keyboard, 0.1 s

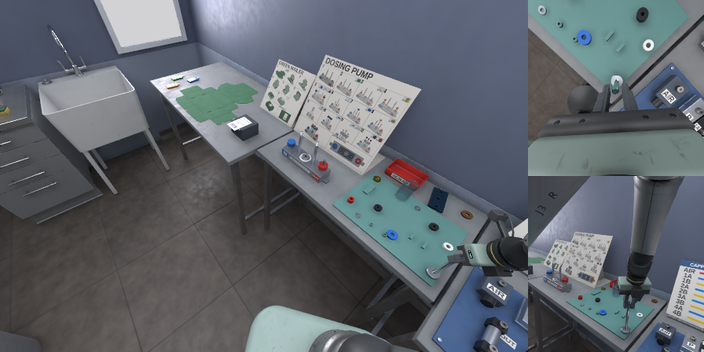R 547 601 229, 1 96 28, 100 0 -5, 21. Base. Camera 729, 0 74 67, 100 0 0

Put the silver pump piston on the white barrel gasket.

> x13
